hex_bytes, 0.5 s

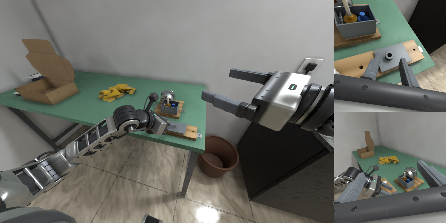R 127 109 238, -66 7 75, 73 -15 66, 110. L 8 340 345, 58 61 53, 68 0 -74, 39. Camera 411, 0 62 78, 100 0 0

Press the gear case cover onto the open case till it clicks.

8008008008008008000007F58028E3800800800A53
